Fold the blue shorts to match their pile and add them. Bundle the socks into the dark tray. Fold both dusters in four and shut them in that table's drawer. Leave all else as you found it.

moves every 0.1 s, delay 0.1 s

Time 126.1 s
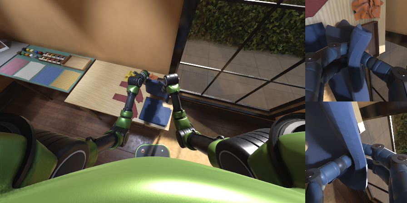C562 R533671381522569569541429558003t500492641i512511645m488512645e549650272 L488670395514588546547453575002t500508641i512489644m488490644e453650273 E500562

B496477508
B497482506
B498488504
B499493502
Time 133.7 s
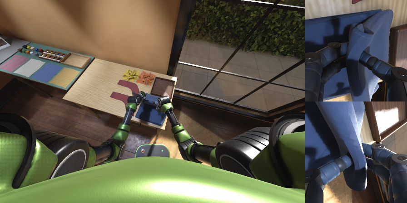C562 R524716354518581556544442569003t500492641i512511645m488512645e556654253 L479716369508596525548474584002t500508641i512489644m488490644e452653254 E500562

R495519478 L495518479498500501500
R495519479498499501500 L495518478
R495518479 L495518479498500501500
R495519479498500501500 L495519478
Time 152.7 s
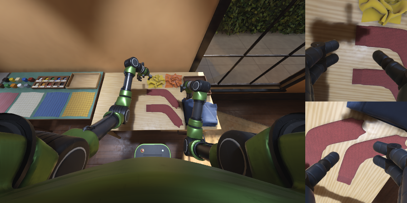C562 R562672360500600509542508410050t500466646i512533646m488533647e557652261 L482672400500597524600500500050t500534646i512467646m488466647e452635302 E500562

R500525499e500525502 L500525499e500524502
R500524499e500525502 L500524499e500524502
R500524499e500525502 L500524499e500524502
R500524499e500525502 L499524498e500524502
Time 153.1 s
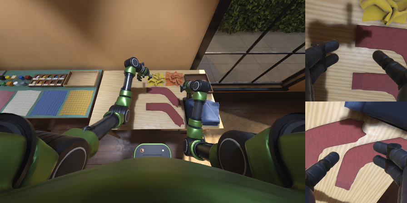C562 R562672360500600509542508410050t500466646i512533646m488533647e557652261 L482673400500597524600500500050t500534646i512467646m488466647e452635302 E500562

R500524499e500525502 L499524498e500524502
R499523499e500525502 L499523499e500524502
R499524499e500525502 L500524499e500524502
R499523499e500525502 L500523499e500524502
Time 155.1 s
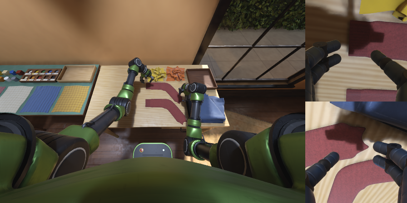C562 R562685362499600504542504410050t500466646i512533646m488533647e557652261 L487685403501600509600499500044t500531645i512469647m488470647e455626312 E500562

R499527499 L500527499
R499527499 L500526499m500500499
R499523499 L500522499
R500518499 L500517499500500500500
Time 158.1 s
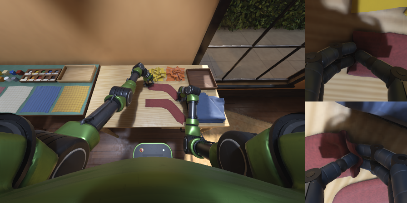C562 R561700365499600500543501409000t500495639i512508642m488508643e557652263 L490700403500600503600500500000t500504640i512494643m488493643e458615321 E500562

R498499502t500517491i500484493 L503499498m500515493
R498499502 L503498498t500485491i500515493
R498499502t500518489i500483492m500483491 L502498498m500514493
Rt500519489 L502498499m500514493
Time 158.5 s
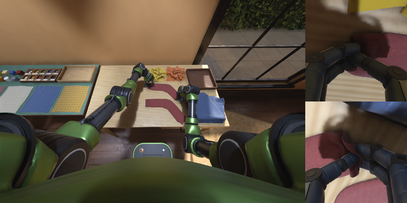C562 R560700366500600499542500409000t500495640i512508643m488507644e557651265 L491700403500600503600500500000t500499638i512497642m488496642e458615321 E500562

R499500501m500482491 Li500514493m500515493
L501498498t500485491i500514493
Ri500482492
Li500515493
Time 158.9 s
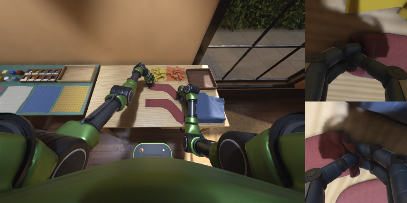C562 R560700367500600499543500409000t500495640i512508643m488507644e557651265 L492700403500600503600500500000t500498638i512498642m488498642e459614322 E500562

R499499499 Lt500484490i500515492m500515492
Ri500482491 Li500516492
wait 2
Lt500484490i500516491m500516492
L499498498
hold
Lt500483489
hold
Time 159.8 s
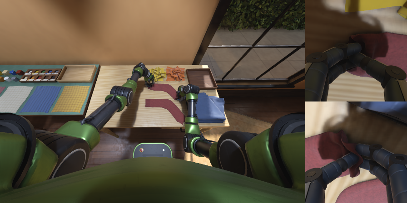C562 R560700367500600500543500409000t500495640i512507644m488507644e557651265 L492700403500600503600500500000t500498639i512499643m488498643e459615321 E500562

Li500516491
Lm500516491
L499498498t500508507i500497504m500497504
R499496500 L500496498i500498504m500498504
R499493500 L500493498501500500500t500506506i500499503m500499503
R499488500 L501488498502500500500t500501503i500504501m500504501
R498485500 L501485497503500500500t500498500i500505498m500505498
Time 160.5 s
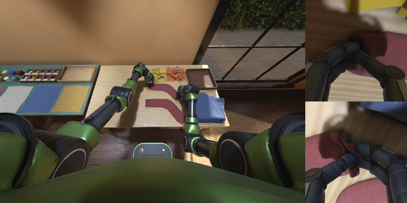C562 R560699367500600500543500409000t500495640i512507644m488507644e557651266 L492699403500600503600500500000t500501643i512496647m488496647e459616320 E500562

R498483501 L501483497503500500500t500486492i500516492m500516492
R498483501 L501483497503500501500t500475482i500525485m500525485
R498486501 L501485498t500473481i500526484m500526484
R499490501 L501490499501500500500t500475482
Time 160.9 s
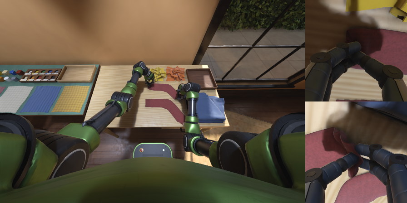C562 R559694367500600500543500410000t500495640i512507644m488507644e557651267 L492694403500600507600500500000t500499643i512499646m488499646e458622315 E500562

hold
Lt500511505i500492503m500492503
hold
hold
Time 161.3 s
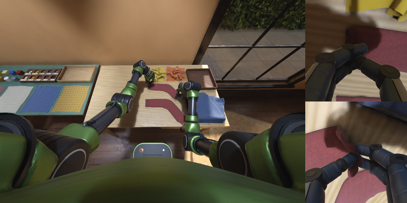C562 R559692368500600500543500410000t500495640i512507644m488507644e557651267 L493691403500600508600500500000t500493640i512507642m488506642e458623315 E500562

Li500491504m500491504
Lt500512504i500490504
L501499499t500518504i500485504m500485504
Lt500514504i500488504m500488504
L502499499t500522505i500479505m500479505
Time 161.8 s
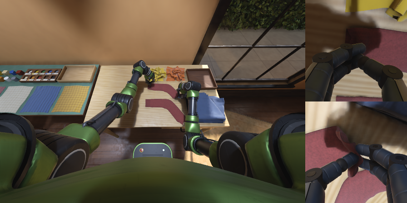C562 R559692368500600500543500409000t500495640i512507644m488507644e557651267 L493691403500600508600500500000t500496639i512505642m488505642e458623315 E500562

Lt500516505i500484506m500484506
L501499498t500525505i500477506m500476506
L501499498499500500500t500518506i500481508m500481508
L502500498t500527506i500472508m500475508
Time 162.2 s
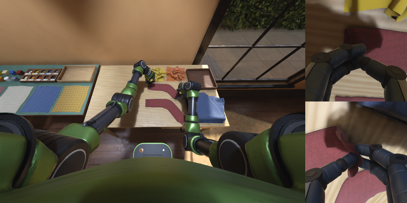C562 R559692368500600499543500409000t500495640i512507644m488507644e557651267 L494691403500600508600500500000t500498637i512506640m488505640e458622315 E500562

Lt500520507i500477509m500478509
L502499499t500529507i500470509m500474509
Lt500521507i500475510m500475510
L501499499t500530507i500473509m500473509
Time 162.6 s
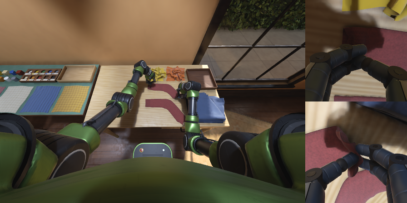C562 R559692368500600499543500409000t500495640i512507644m488507644e557651267 L494692403500600507600500500000t500499636i512506639m488506639e459622315 E500562

L501499499t500522507i500474511m500474511
L501499499t500530507i500472510m500468510
L501499499t500515505i500481507m500480507
L501499499499500500500t500511501i500486501m500486501
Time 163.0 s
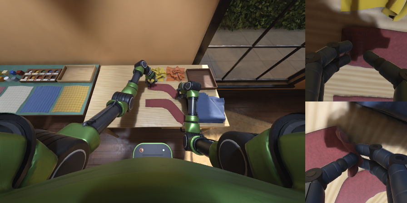C562 R559692368500600500543500409000t500495640i512507644m488507644e557651267 L495692403500600507600500500023t500523643i512483648m488482648e459621316 E500562

L502499499t500504501i500491500m500493500
Lt500512501i500486499m500487499
L501500498t500503501i500495499m500496499
L501500498t500509501i500490499m500490499
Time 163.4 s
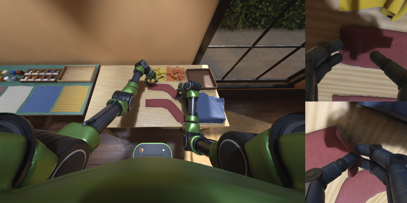C562 R559692368500600499543500409000t500495640i512507644m488507644e557651267 L495692403500600506600500500044t500532644i512470648m488470648e460620316 E500562

Lt500503501i500497499m500497499
L501499498t500511501i500489499m500489499
Lt500512500i500488499m500488499
L500499499t500511500
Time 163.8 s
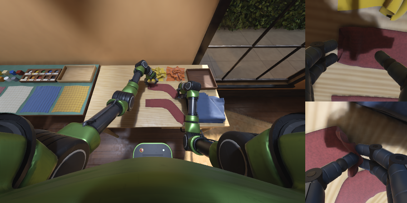C562 R559692368500600500543500409000t500495640i512507644m488507644e557651267 L496692403500600506600500500059t500539645i512463647m488463647e460620317 E500562

Lt500506500
hold
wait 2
L499500498t500498500i500501500m500501500
L499502498499500500500t500499500i500500499m500500499
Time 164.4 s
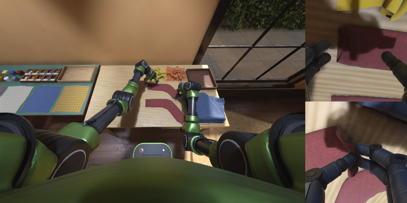C562 R559692368500600499543500409000t500495640i512507644m488507644e557651267 L496692403500600506600500500076t500547645i512454647m488454647e460620317 E500562

L499505497t500493500i500505500m500504500
L498506498499500500500t500497500i500503500m500503500
L498507497499500500500t500491500i500506500m500507500
L497507497t500499500i500502500m500502500
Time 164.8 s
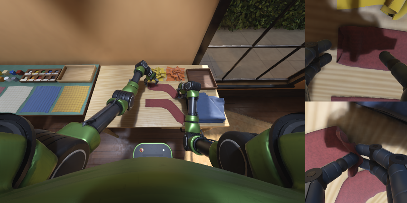C562 R559692368500600500543500409000t500495640i512507644m488507644e557651267 L496694403500600504600500500069t500543645i512457646m488456647e460619317 E500562

L498508496499500500500m500501500
L498508497t500501500i500501500m500501500
L498508497499500501500
L497507497499500501500t500499500m500501500
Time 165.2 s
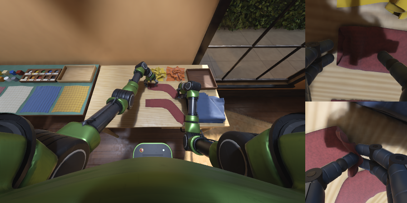C562 R559692368500600500543500409000t500495640i512507644m488507644e557651267 L495697402500600503600500500065t500541645i512459646m488459647e460618318 E500562

L498506497t500495500i500503500m500503500
L498504497499500500500t500499500i500501500m500501500
hold
hold
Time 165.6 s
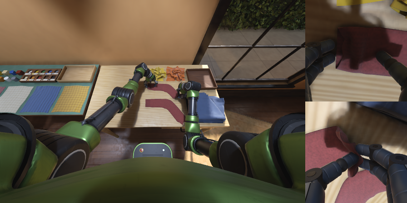C562 R559692368500600500543500409000t500495640i512507644m488507644e557651267 L495699402499600502600501500061t500539645i512461646m488461647e460616320 E500562

hold
Lt500501500
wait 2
L500500498t500499500i500502500m500502500
Lt500495500i500504500m500504500
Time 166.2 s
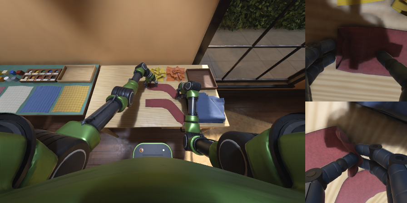C562 R559692368500600500543500409000t500495640i512507644m488507644e557651267 L494699402499600502600501500062t500540645i512461646m488461647e460615320 E500562

L501500498500500501500t500497500i500503500m500503500
Lt500492499i500506499m500506499
Lt500480496i500514498m500514498
Lt500468490i500524494m500524494
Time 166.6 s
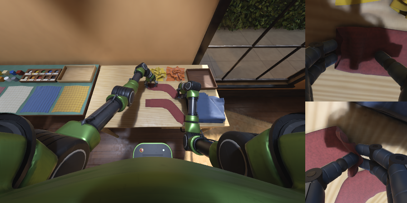C562 R559692368500600500543500409000t500495640i512507644m488507644e557651268 L495699402499600502600501500052t500535645i512466646m488466646e460615321 E500562

L500500498t500467488i500527493m500527493
Rt500520488 L501499498500500501500t500479493i500519495m500519495
L501498498t500494500i500509499m500509499
Lt500502504i500502501m500503501
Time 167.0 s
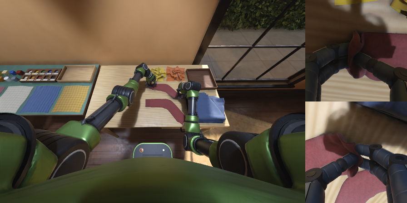C562 R559692368500600500543500409000t500495640i512507644m488507644e557651267 L495700402498600501600502500000t500505636i512489641m488489641e461614321 E500562

Rm500481491 L500498498501500501500t500506505i500498502m500498502
Lt500513506i500492503m500492503
Ri500482491 L500499498500500501500t500518506i500487504m500487504
Lt500513504i500490503m500490503
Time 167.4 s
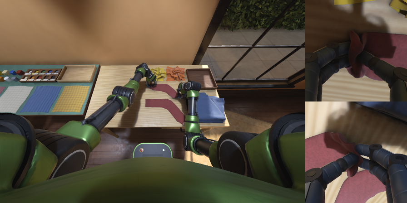C562 R559692368500600500543500409000t500495640i512507644m488507644e557651267 L495700402497600502600503500010t500513642i512486644m488486644e461615321 E500562

L501498498500500501500t500509503i500494502
Lt500503502i500499501m500499501
L501500497500500501500t500495499i500505499m500505499
L500501497500500501500t500485494i500512496m500512496
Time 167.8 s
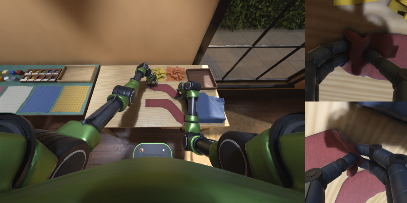C562 R559692368500600500543500409000t500495640i512507644m488507644e557651267 L496699402496600502600504500027t500522645i512478646m488478647e462614321 E500562

L500501498500500502500t500475488i500520492m500521492
L500500498t500473486i500522491m500522491
L501498498500500502500i500517493m500518493
Lt500483491
